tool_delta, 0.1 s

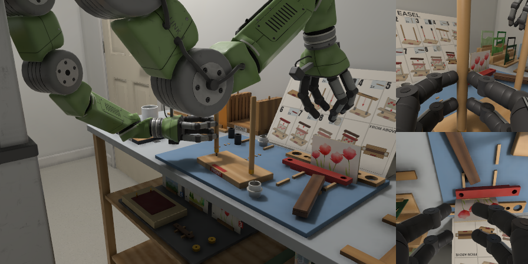R 282 166 698, 28 94 20, -58 0 81, 23, tips 18 -19 147, 18 19 147, -18 19 147, -18 -19 147. L 40 266 917, 99 0 -12, -12 0 -99, 8, tips 18 12 146, 18 -12 146, -18 -11 146, -18 13 147. Base. Camera 381, -1 29 96, 100 2 0

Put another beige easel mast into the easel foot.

R500500500500500500501t500500500i500500500m500500500r500500500 L496500500500499500492t500491496i500512495m500513494r500485494 B500500500
